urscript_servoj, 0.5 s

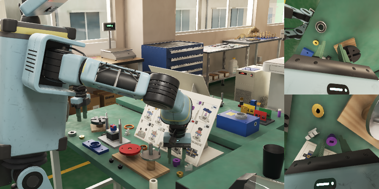R joints 83 56 -108 89 80 -57 -7, 434 -374 23, 1 2 -100, -70 72 1, 45. L joints 67 50 -86 125 60 -85 10, 314 198 88, -1 -1 -100, 91 42 -1, 40. Torso joints 506. Base. Camera -389 -1135 643, 62 73 -28, 76 -65 -2
servoj([1.4501, 0.9836, -1.8811, 1.5620, 1.3966, -0.9929, -0.1201]) # right
rq_move(150) # right
servoj([1.1608, 0.8708, -1.4926, 2.1769, 1.0532, -1.4754, 0.1748]) # left
rq_move(162) # left
set_torso([0.506])
set_base([0.000, 0.000, 0.0000])

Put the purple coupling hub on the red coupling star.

servoj([1.4484, 0.9811, -1.8823, 1.5632, 1.3846, -0.9932, -0.1105]) # right
rq_move(255) # right
set_base([0.000, 0.000, 0.0001])
